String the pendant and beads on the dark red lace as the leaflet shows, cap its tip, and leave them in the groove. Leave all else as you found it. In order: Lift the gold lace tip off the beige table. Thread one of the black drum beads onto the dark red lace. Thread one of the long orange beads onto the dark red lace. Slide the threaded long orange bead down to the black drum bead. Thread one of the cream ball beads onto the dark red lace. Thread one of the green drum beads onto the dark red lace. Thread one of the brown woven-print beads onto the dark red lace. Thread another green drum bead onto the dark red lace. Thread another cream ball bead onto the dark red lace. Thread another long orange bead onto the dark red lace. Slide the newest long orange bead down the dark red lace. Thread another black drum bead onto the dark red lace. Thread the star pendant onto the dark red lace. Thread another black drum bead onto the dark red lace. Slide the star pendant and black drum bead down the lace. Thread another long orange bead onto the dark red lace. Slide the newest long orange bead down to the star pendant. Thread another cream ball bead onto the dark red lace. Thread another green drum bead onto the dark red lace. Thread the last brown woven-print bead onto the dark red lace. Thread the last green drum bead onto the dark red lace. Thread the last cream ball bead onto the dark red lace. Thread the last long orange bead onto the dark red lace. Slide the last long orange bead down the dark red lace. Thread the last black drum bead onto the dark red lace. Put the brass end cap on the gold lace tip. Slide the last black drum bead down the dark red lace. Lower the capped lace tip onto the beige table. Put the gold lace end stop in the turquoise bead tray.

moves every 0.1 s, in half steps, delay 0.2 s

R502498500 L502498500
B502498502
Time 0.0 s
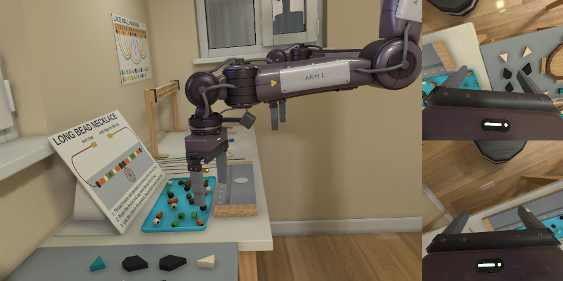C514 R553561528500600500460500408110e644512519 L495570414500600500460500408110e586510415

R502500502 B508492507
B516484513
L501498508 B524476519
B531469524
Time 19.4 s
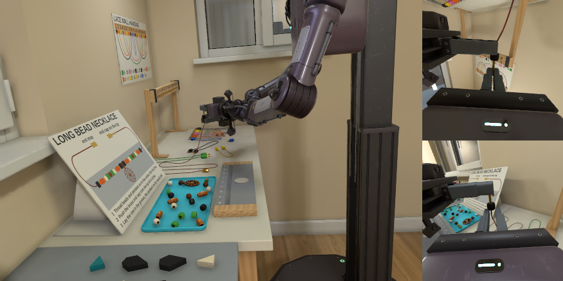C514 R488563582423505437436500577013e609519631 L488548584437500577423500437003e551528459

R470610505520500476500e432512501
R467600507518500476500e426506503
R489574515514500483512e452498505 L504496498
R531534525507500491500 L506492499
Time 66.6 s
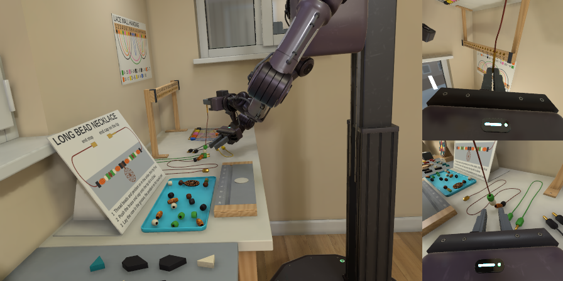C514 R496591590427534440437501577025e603516636 L492542584436501577423500436003e536520459

hold
hold
R502498498
hold
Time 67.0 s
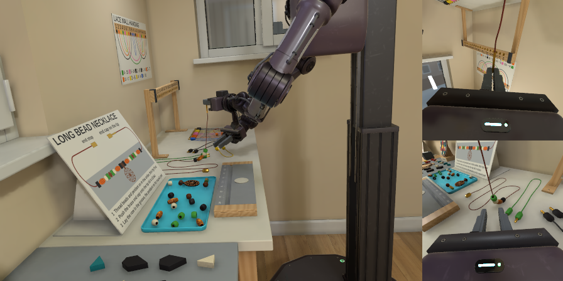C514 R499591592427534440437501577025e606513638 L491542584436501577423500436003e536520459

hold
R502488498498500502500
R502474496496500504500
R501454494493500509500
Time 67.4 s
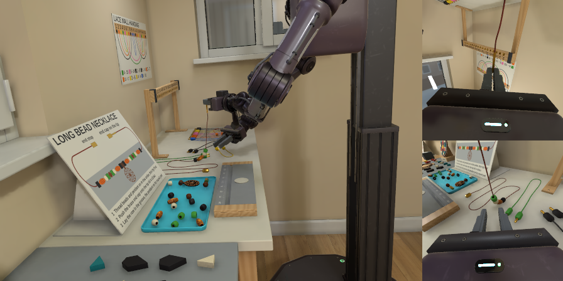C514 R499591592427533440437501577025e606513638 L492542584436501577423500436003e536520459

R503432492489500515500
R503406490484500520500e531484505
R503390488480500524500e534484503
R498388484480500524500e528488499
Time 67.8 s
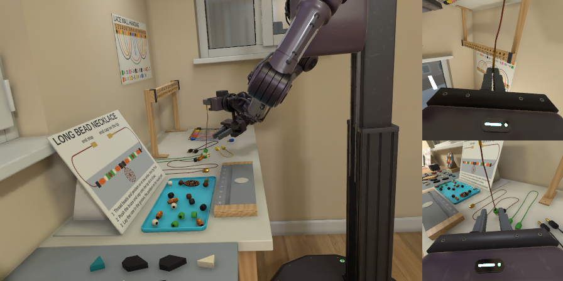C514 R499579591425523438437500577025e609511640 L492542584436501577423500436003e536520459

R492398479482500522500
R475434468489500515500
R462470461495500507500
R465488469
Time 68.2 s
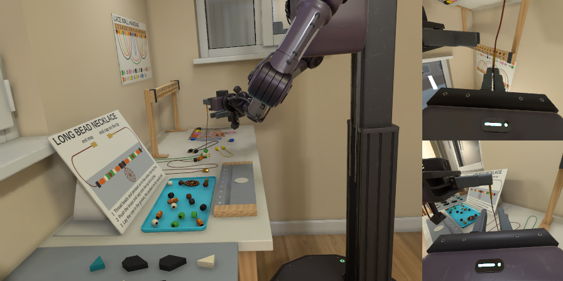C514 R498557587423502437437501577025e615508640 L492542584436501577423500436003e536520459

R480496482500500502500
R495500490
R502498496
hold
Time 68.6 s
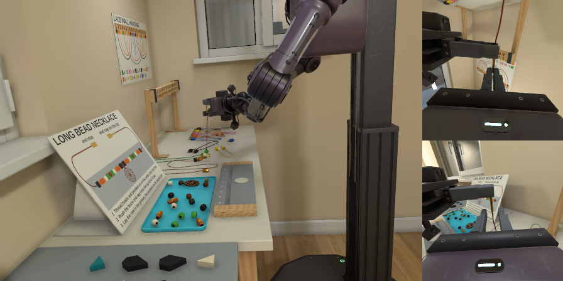C514 R491555581423499437437500577025e611512637 L491542584436501577423500436003e536520459

R502498498500500500475
hold
hold
hold
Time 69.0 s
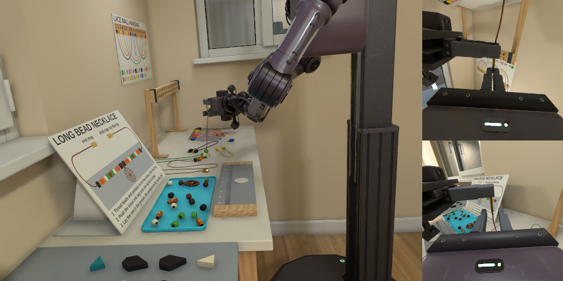C514 R491554581423499437437500577025e611512637 L492542584436501577423500436003e536520459

hold
hold
hold
hold
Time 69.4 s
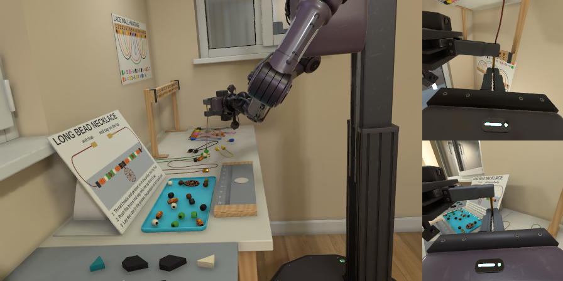C514 R491554581423499437437500577004e611512637 L492542584436501577423500436003e536520459

hold
hold
hold
L502498498500500500510
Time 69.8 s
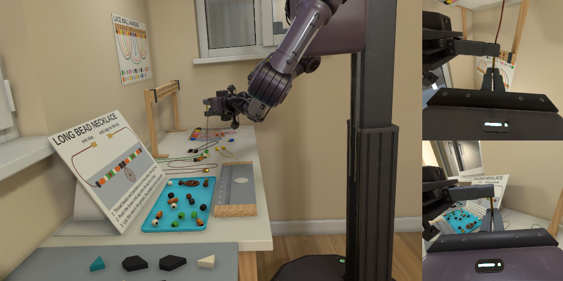C514 R491554581423499437437500577004e611512637 L492542584436501577423500436003e536520459

L502498498500500500509
hold
hold
hold
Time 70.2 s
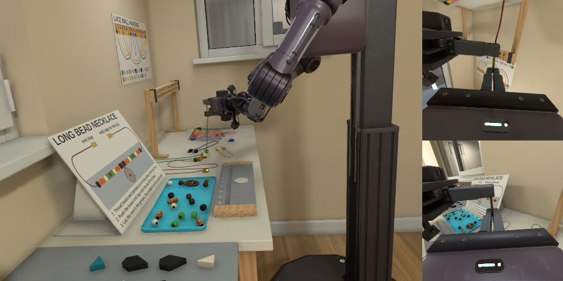C514 R491554581423499437437500577004e611512637 L492542584436501577423500436003e536520459

hold
L505500493500500500514
L511500485500498496500
L518502474499494492500e504500483
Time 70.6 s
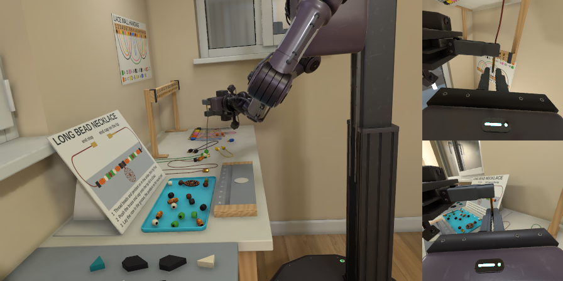C514 R491554581423499437437500577004e611512637 L492542584436501577423500436012e536520459

L524506459499490486500e510500477
L519516450496486478500
L505528447495480470500
L492538442495476466500
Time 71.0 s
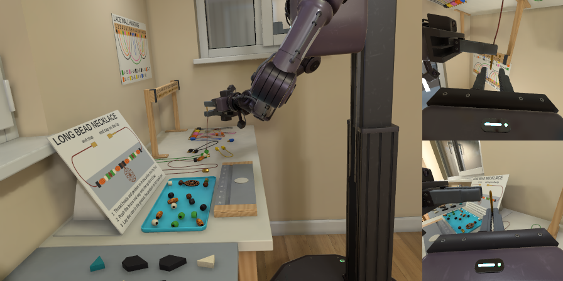C514 R491554581423499437437500577004e611513637 L495544577433508573427506432026e537520454

L488546439492474461500
L488550435492472459500
L487552433492472457500e512496477
L489552433492472457500e510494477
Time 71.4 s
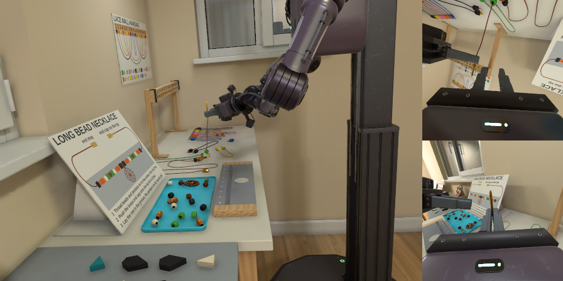C514 R491554581423499437437500577004e611513637 L493553565426532559445520419026e542521448

L489552433492472457500e518498476
L492552435492472457500
L492550435492472457500
L492550435492472457500
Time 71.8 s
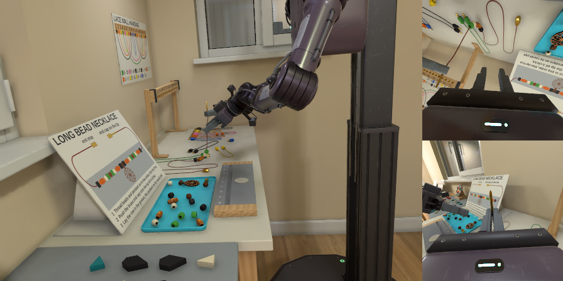C514 R491555581423499437437500577004e611512637 L491565550430560540472529408026e546520443

L494548434492472457500
L496548434492472457500
L495550432492470457500
L495548432492470457500
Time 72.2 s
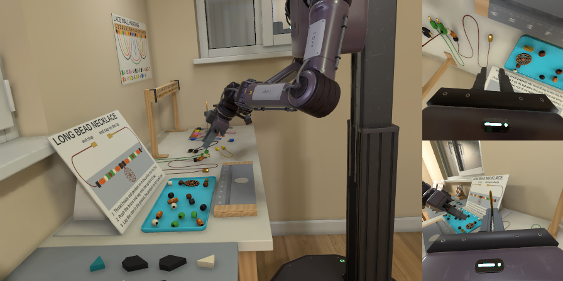C514 R491554581423499437437500577004e611512637 L488576536447582522503527404026e558525443

L496546434492472459500
L496544438492474461500
L497538444492476463500
L498530456493480471500
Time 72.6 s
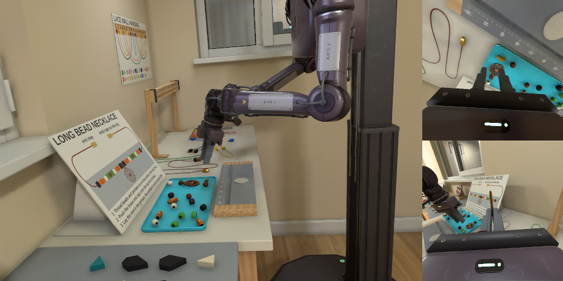C514 R491554581423499437437500577004e611512637 L488587521474596508531516406026e573535461

L499520468496486478500
L499512474496490484500
L500510480497492488500
L499506486497494492500
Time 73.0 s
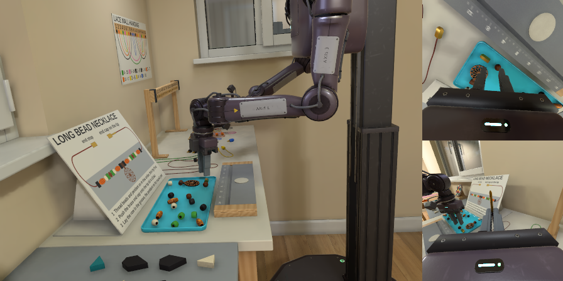C514 R491555581423499437437500577004e611513637 L487594512495600502546504411026e572536475

hold
hold
hold
hold
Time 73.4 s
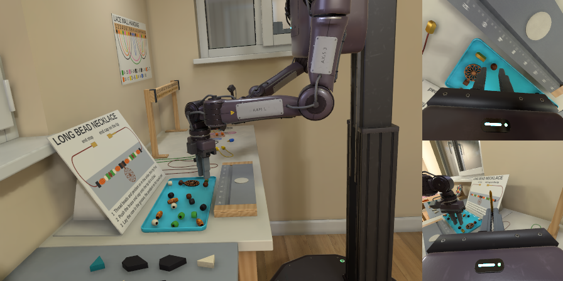C514 R491554581423499437437500577004e611512637 L487595510500600500549500413026e570535477

hold
L502508498502498500500
L502516496502496500500
L504526496500496500500
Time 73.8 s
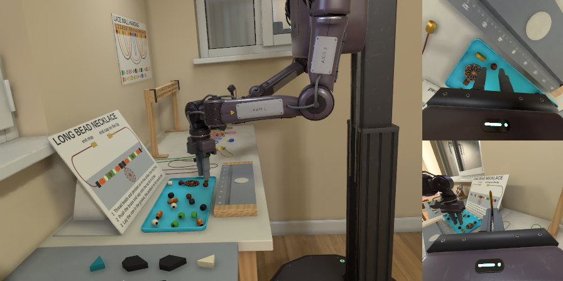C514 R491554581423499437437500577004e611512637 L487595510500600500549500413026e570535477

L502532496
L502528498
L500518498
L502508498
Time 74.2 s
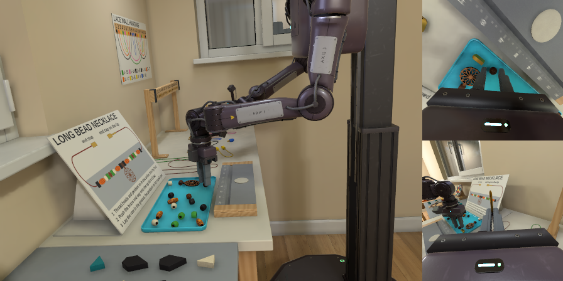C514 R491554581423499437437500577004e611512637 L487602510500600500551500414026e569535476

L502502498500500502483
hold
hold
hold
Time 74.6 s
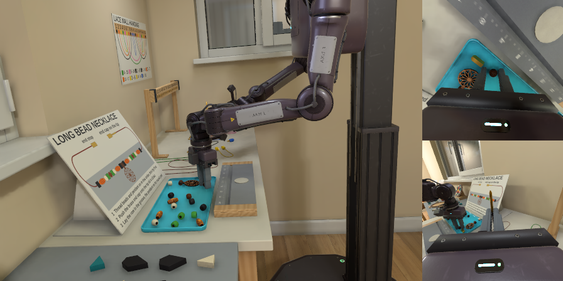C514 R491554581423499437437500577004e611512637 L487604510499600500551500414026e568535475

hold
hold
L502498500
L502488500
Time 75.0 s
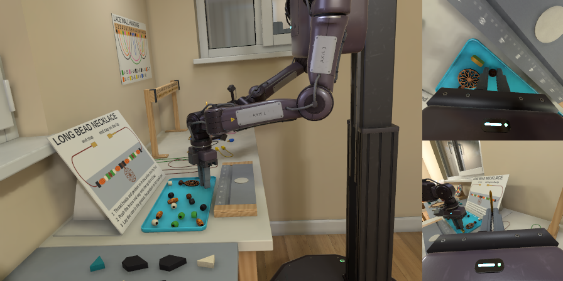C514 R491555581423499437437500577004e611512637 L487604510499600500551500414016e569535474

L502476500
L503460508503504506500
L502448518503508514500
L503448532502516524500
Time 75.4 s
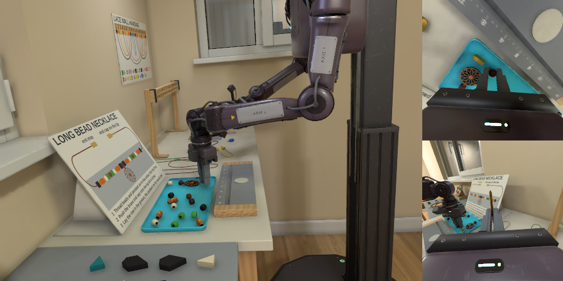C514 R491555581423499437437500577004e611512637 L487600510499600500551501414016e569535475

L502452544505522534500
L503452554508526539500
L504446562508528543500e477482404
L506444566508530545500
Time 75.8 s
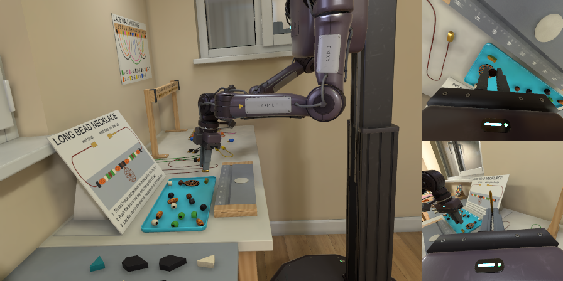C514 R491554581423499437437500577004e611512637 L487589519478597505537513408016e574536469

L506444566508530545500
L507442568510530543500
L508442565510530543500
L510442565508530545500
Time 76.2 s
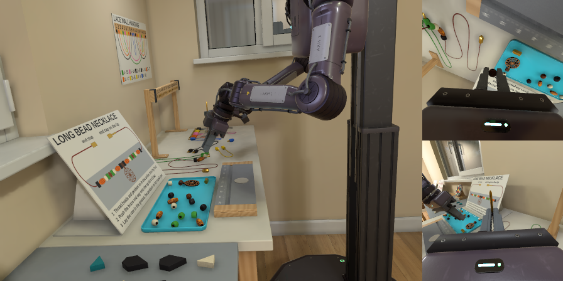C514 R491554581423499437437500577004e611512637 L489576534449584519508526404016e563529446

L512442563506530546500
L512442563506530546500
L514440565508530545500
L514438565508528545500
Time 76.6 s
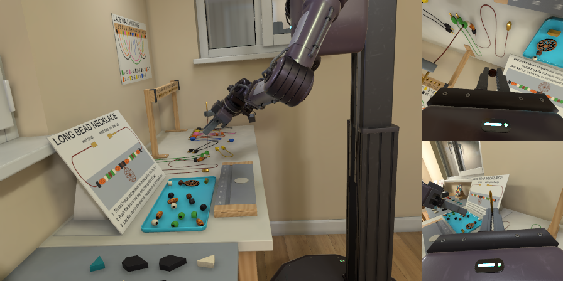C514 R491555581423499437437500577004e611512637 L490563549431561538476530408016e543517441

L514438565508528545500
L517438567508530545500
L516440565508528543500e475494533
L514446561508526539500
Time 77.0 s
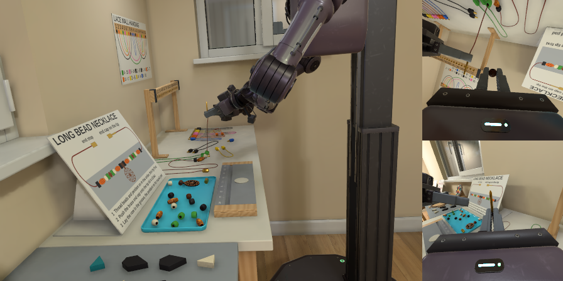C514 R491554581423499437437500577004e611512637 L493550564425533557447522418016e536516448

L507456556505524536500
L495472549505520530500
L484486542504516524500
L485494532504512516500
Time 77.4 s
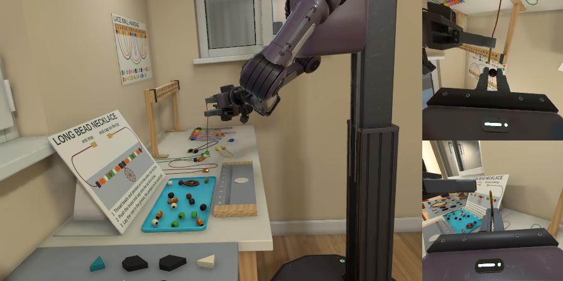C514 R491555581423499437437500577004e611512637 L495539577431508572428507431016e531514455

L490498519503506508500
L495498507500502504500
hold
hold
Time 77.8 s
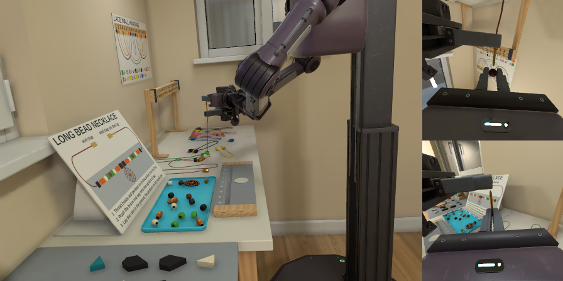C514 R491555581423499437437500577004e611512637 L492538584436500577423500436016e529514460

hold
hold
hold
hold
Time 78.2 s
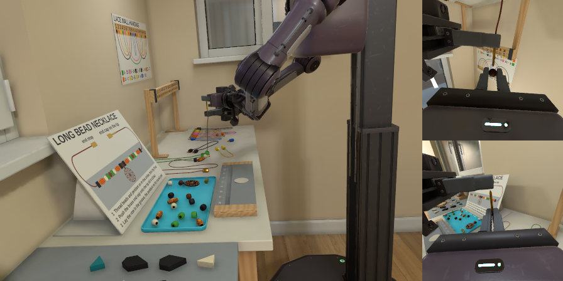C514 R491554581423499437437500577004e611512637 L492538584436500577423500436016e529514460

hold
hold
L502504500
L502512500e497500508
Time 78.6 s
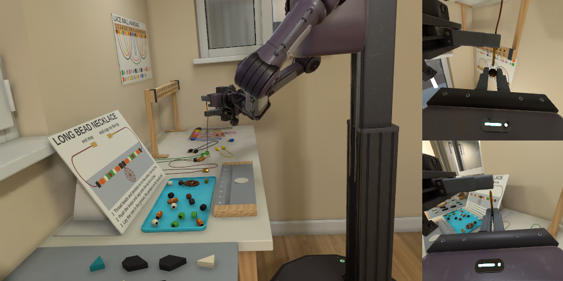C514 R491554581423499437437500577004e611512637 L492538584436500577423500436016e529514460

L502516500
L500516500
L502516498
L502512496
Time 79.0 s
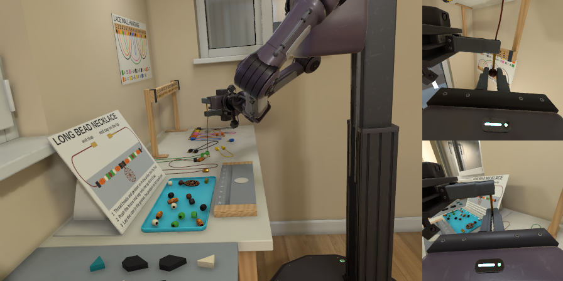C514 R491555581423499437437500577004e611513637 L492541584436500577423500436016e528514461

L504506496
L502502498
hold
L502498498
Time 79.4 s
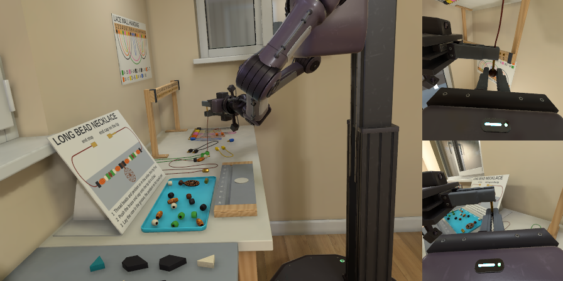C514 R491554581423499437437500577004e611513637 L492544584436500577423500436016e529515462

L502498498500500500510
L502498498500500500506
hold
hold
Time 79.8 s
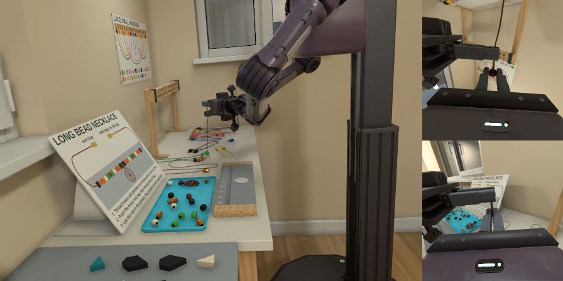C514 R491555581423499437437500577004e611513637 L491544584436500577423500436016e529515462

hold
hold
hold
hold
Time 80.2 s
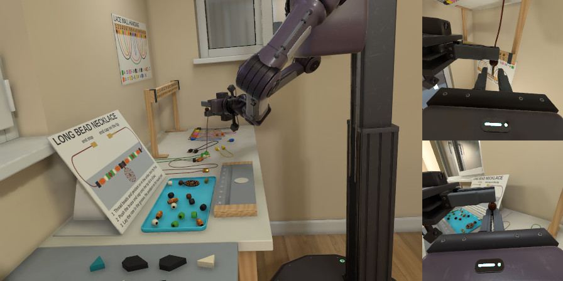C514 R491554581423499437437500577004e611513637 L491544584436500577423500436022e529515462

hold
hold
L509500489500500498504
L516502476497498494500
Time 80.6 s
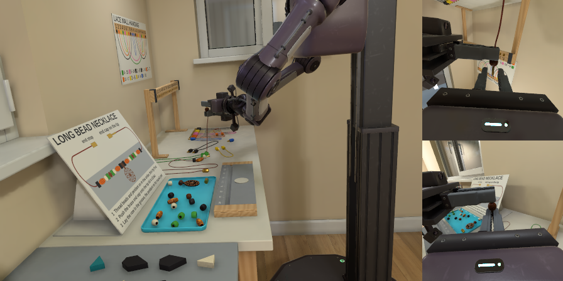C514 R491554581423499437437500577004e611513637 L491544584436500577423500436022e529515462

L524506455493494489500
L524512437490492483500e507488449
L508528415487490473500e505476431
L488542397483486468500e508466419
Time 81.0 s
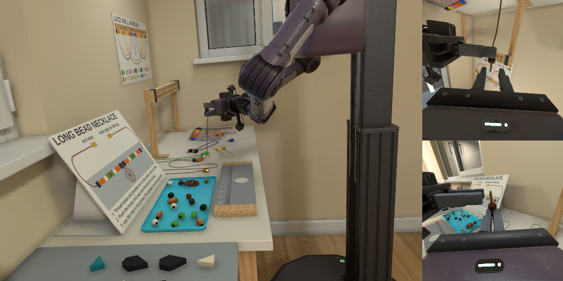C514 R491555581423499437437500577004e611513637 L495545577434507575425502434026e531515457

L481550383480484464500e512456412
L480554377480484462500e515446410
L482554375478484462500e520440414
L482554375478484460500e523438423
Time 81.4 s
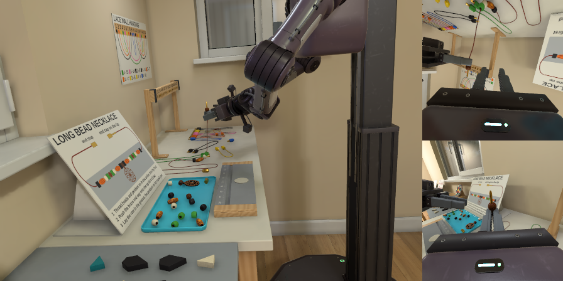C514 R491554581423499437437500577004e611512637 L492555554432534565434511426026e533508439

L482552377478484460500e524438433
L484554375478484460500e523444446
L484554373478484460500e520452458
L484552375478484460500e511460473
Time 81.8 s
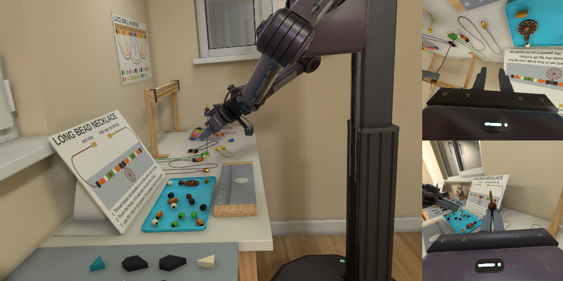C514 R491554581423499437437500577004e611512637 L488567526440563549448516416026e538494422

L486552375476484460500e501468486
L488552375478484460500e495478494
L488552375478484458500e486486503
L488548379478484458500e477494512
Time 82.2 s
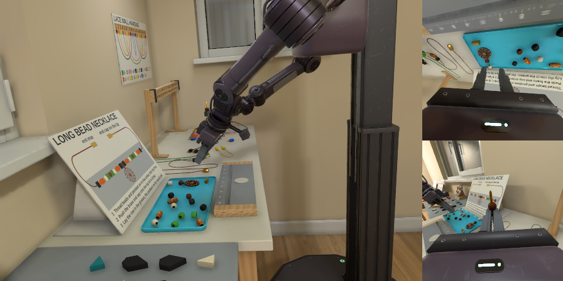C514 R491554581423499437437500577004e611512637 L484579498458586529464514408026e541485415

L489546383478484462500e472502521
L490542393480486464500e468506525
L492532414485490471500e468508527
L496524436488492479500
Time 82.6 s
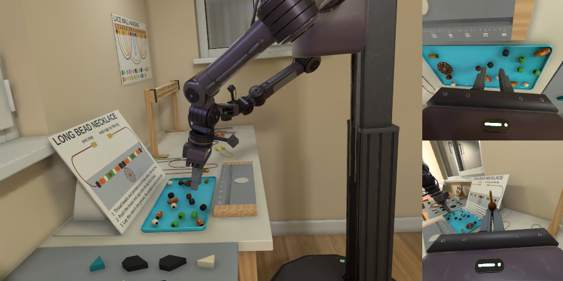C514 R491554581423500437437500577004e611512637 L482590471483598510480507402026e538483416

L498516454490494485500
L499510468493496489500
L500504482
L502502496498500498500
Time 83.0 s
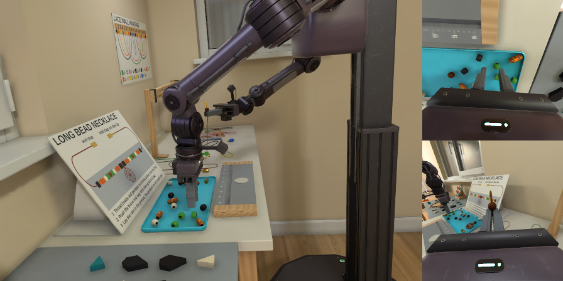C514 R491554581423500437437500577004e611512637 L480595458498600502486501401026e533484420

L502500500
hold
hold
hold
